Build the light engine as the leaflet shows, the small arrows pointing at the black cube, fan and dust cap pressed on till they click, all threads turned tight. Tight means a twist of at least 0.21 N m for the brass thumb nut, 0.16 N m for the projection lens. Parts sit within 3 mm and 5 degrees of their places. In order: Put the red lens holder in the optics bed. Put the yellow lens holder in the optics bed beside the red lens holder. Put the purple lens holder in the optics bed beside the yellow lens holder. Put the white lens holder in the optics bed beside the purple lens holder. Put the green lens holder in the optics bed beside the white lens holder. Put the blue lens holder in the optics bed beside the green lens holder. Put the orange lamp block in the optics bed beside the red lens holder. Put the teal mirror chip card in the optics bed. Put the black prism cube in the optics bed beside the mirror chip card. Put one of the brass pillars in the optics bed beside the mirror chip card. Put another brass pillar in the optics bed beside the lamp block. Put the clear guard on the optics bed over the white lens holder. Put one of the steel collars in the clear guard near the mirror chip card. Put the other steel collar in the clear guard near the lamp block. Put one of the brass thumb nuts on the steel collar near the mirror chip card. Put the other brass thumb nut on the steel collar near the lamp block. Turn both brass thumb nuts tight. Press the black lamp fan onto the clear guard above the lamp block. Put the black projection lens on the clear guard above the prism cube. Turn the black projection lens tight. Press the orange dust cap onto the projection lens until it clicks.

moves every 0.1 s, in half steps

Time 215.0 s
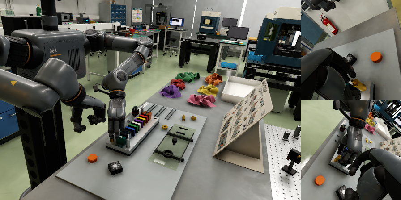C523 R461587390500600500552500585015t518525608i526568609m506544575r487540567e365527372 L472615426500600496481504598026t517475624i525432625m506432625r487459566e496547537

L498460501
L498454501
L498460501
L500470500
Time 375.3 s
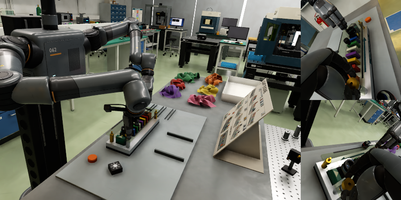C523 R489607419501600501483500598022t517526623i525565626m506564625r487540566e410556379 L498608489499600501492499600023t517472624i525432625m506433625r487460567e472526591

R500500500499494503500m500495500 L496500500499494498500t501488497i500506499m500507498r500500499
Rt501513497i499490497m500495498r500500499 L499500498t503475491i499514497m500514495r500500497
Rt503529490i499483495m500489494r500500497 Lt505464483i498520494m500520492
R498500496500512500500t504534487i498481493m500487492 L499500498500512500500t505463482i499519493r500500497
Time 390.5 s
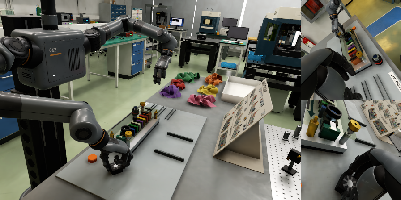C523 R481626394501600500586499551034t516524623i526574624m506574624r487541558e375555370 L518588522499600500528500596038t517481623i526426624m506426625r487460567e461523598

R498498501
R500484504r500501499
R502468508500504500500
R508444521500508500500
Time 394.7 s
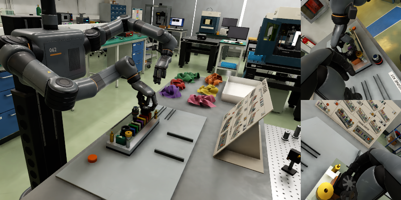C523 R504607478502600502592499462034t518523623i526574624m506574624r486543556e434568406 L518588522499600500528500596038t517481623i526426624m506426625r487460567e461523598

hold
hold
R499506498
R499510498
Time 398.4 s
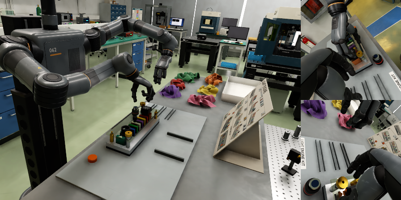C523 R497601488500600501591500542049t517514623i527580625m506580625r487540567e430562398 L518588522499600500528500596038t517481623i526426624m506426625r487460567e462523598

R490500516502462499500
R491500513502462499500
R491500513500462500500
R490500516500464500500
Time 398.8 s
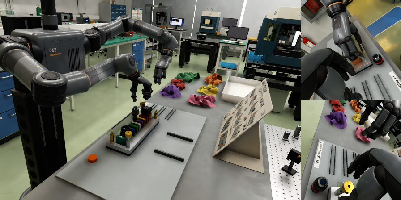C523 R496601491500600501577499564049t517514623i527580625m506580625r487540567e430560397 L518588521499600500528500596038t517481623i526426624m506426625r487460567e462523598

R488504517501464502500
R490508516500462500500
R489514514500462500500
R489522514500462500500
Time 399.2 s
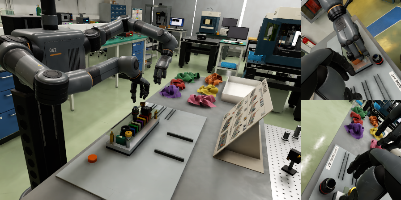C523 R493603494500600500556500583049t517514623i527580625m506580625r487540567e431559398 L518588522499600500528500596038t517481623i526426624m506426625r487460567e462523598

R490526516500462500500
R490528516500464500500
R490526516500464500500e510504515
R489524514500464500500e511504517
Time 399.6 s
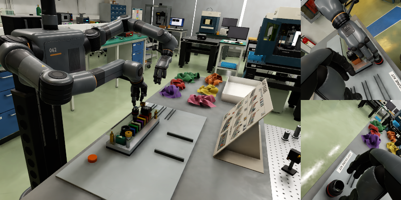C523 R491609498500600500528500596049t517514623i527580625m506580625r487540567e433560401 L518588521499600500528500596038t517481623i526426624m506426625r487460567e462523598

R492520511500470500500e510504515
R495516507500478500500
R497508504500488500500
hold
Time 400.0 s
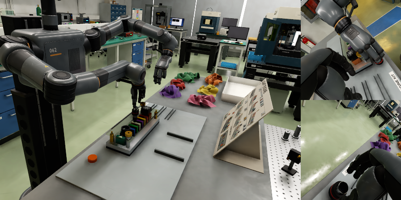C523 R490612499500600500515500599049t517514623i527580625m506580625r487540567e435561404 L518588522499600500528500596038t517481623i526426624m506426625r487460567e462523598

R498500501
hold
R500502500 L500498500
R500508500 L500492500
R500518500 L499484498
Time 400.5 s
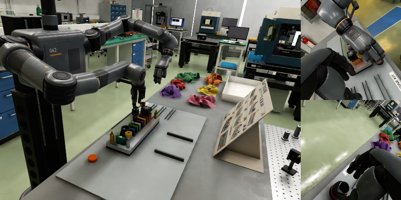C523 R490613499500600500515500599049t517514623i527580625m506580625r487540567e435562404 L518587522499600500528500596038t517481623i526426624m506426625r487460567e462523598

R500526500 L497486499
R500530500
R500530500 L498508501
R500530500t500503500i500497500m500497500 L500518500
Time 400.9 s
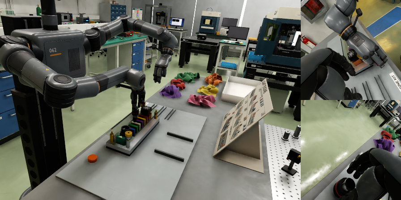C523 R490619500500600500515500599049t517514623i527580625m506580625r487540567e434565405 L518586521499600500528500596038t517481623i526426624m506426625r487460567e461523598

R500524500t500504500i500498500m500498500 L500514500
R500518500t501513499i500494500m500494499r500500498
Rt500502500i500498500m500498500r500501500 L498500501
Rt501510499i500494499m500494499r500500498
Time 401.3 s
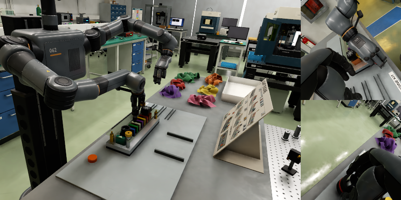C523 R490623499500600500515500599037t517521623i526575625m506575624r487540566e434567405 L518588522499600500528500596038t517481623i526426624m506426625r487460567e461523598

R500500500t500495501i500501500m500502501r500500501
Rt500497500i500497500m500498500
Ri500501500m500496500
Rt500499500m500495500
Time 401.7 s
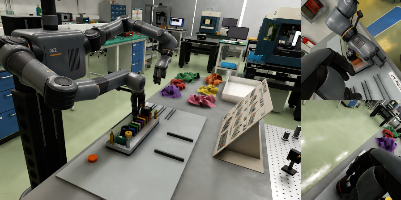C523 R490623499500600500515500599038t517518623i526573625m506573625r487540566e434567405 L518588522499600500528500596038t517481623i526426624m506426625r487460567e461523598

Ri500501500m500495500
Rm500495500
Rt500501500m500499500
Rt500510498i500496499m500496498r500500499
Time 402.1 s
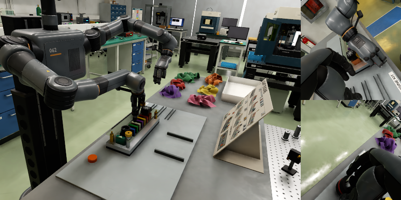C523 R490623500500600500515500599036t517518624i526574625m506568625r487540567e434567405 L518588522499600500528500596038t517481623i526426624m506426625r487460567e461523598

Rt501520496i499491499m500493497r500500497
Rt501515497i499493499m500494498
Rt501510499i500497500r500500497
Rt501512498i500496499m500493498r500500497
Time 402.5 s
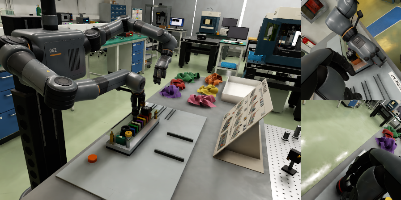C523 R490623500500600500515500599031t517522623i526571624m506568624r487541564e434567405 L518588522499600500528500596038t517481623i526426624m506426625r487460567e461523598

Rt501515497i500494499m500491497
Rt502518496i499493499m500490497r500500497
Rt502520495i499492498m500489496
Rt502523494i499491498m500489496r500500497
R499498498r500500497 L500498500
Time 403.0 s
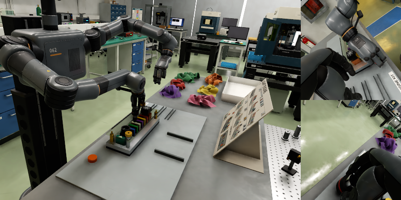C523 R490623500500600500515500599030t517523623i526570624m506568624r487541560e434567405 L518588522499600500528500596038t517481623i526426624m506426625r487460567e461523598

R499488498t502525493i499488497m500486495 L499492498
R499474498r500501497 L499484498
R499460498t502522494i499489498m500487496 L499486498
R500450500t502517496i499492499m500489497r500501498
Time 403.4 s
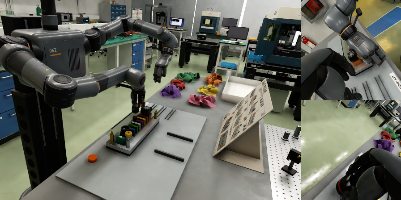C523 R490617499500600500515500599029t517523623i526570624m506567625r487542557e434565404 L518586521499600500528500596038t517481623i526426624m506426625r487460567e461523598

R500446500t502520495i499491498m500488496r500501499 L500508500
R500444500t502523494i499489497m500487495e503470492 L500516500
R500444496500502500500t502526492i499488496m500486494e502466490 L500514500500498500500
R498440487i499488497
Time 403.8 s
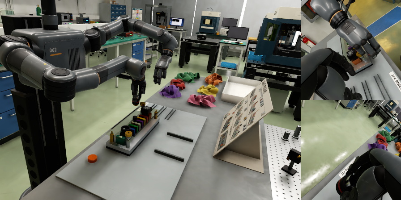C523 R490605499500600500516500599029t517523623i526570624m506567625r486543556e435559403 L518588521499600500527500596038t517481623i526426624m506426625r487460567e462523598

R496442464500506500500
R494448443500510500500
R493466419500514500500
R492482403501518502500
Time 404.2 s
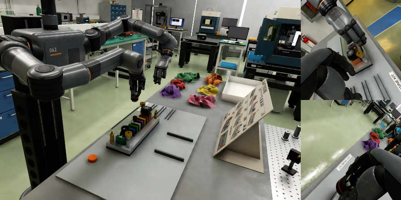C523 R489596485501600501524499597029t517523623i526570624m506567625r486543556e429554394 L518588522499600500527500596038t517481623i526426624m506426625r487460567e461523598

R491492397501520502500
R490496395498520501500e433488442
R490496395498520501500e431484447
R490498395500520500500
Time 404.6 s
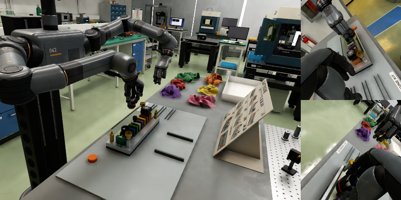C523 R487595462501600501539499592029t517523623i526570624m506567625r486543556e414552381 L518588521499600500527500596038t517481623i526426624m506426625r487460567e461523598

R490500395500520500500
R490504395499518503500
R490512400499518503500
R493520410498516501500
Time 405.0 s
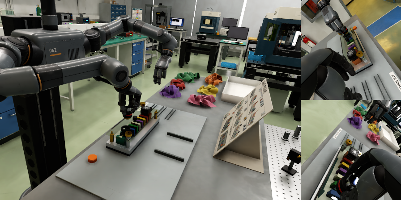C523 R485597440500600501551499586029t517523623i526570624m506567625r486543556e399551374 L518588521499600500527500596038t517481623i526426624m506426625r487460567e461523598

R494524434500512500500
R497520457500508500500e477494494
R498512479
hold
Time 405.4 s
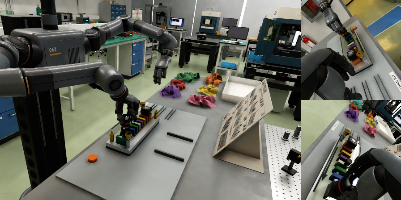C523 R485601432501600501555499583029t517523623i526570624m506567625r486543556e393551372 L518588521499600500527500596038t517481623i526426624m506426625r487460567e461523598

hold
hold
R501500502
R501500502502500499500
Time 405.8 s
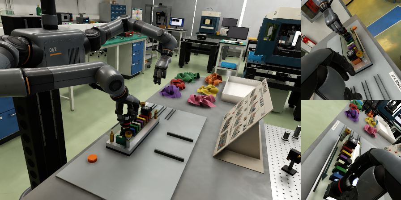C523 R485601432500600501555499583029t517523623i526570624m506567625r486543556e393551372 L518588521499600500527500596038t517481623i526426624m506426625r487460567e461523598

R502502504
R501502502503500501500
hold
hold
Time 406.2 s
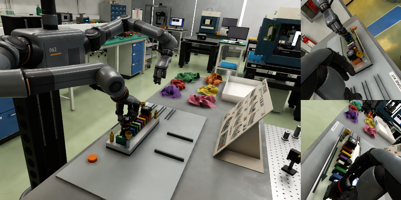C523 R485601433500600502555498583029t517523623i526570624m506567625r486543556e393551372 L518588521499600500527500596038t517481623i526426624m506426625r487460567e461523598

hold
R501502502
R501504502
R498508501502500499500
R497510499
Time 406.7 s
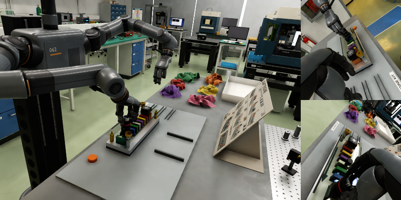C523 R485603433501600503555497583029t517523623i526570624m506567625r486543556e393552372 L518588521499600500527500596038t517481623i526426624m506426625r487460567e461523598

R499508498
R500506500
hold
hold
R500502500500524500500 L500500500
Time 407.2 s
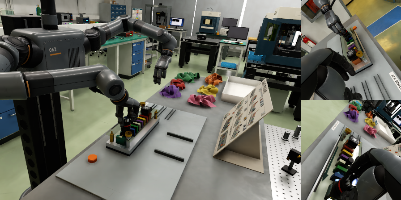C523 R485603433501600503555497583029t517523623i526570624m506567625r486543556e393553372 L518588521499600500527500596038t517481623i526426624m506426625r487460567e461523598

R500504500500552500500
R497504499498572501500e469518495
R497504499501584502500e472556503
R499504498501596502500t504525493m500486495
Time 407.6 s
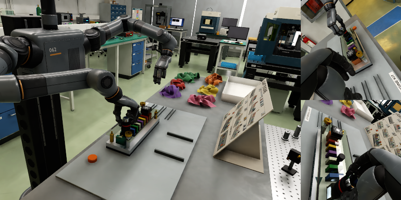C523 R485603433501600503588498548029t516523623i526570624m506567624r486543556e387557371 L518588522499600500527500596038t517481623i526426624m506426625r487460567e461523598

R497504499500604500500
R498504501500610500500
R498504501501612502500
R498504501501610502500e582542540
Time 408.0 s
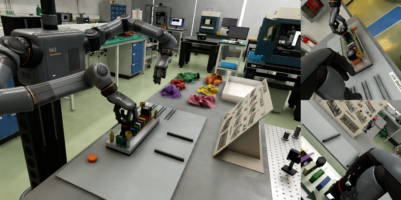C523 R485604433502600503598499482029t517523623i526570624m506567624r486543556e394568375 L518588522499600500527500596038t517481623i526426624m506426625r487460567e461523598

R498504501499610503500
R498504501499604503500e591512549
R501504502499594503500e585468536
R501504502499584503500t502519496i499491498m500490497e582410522
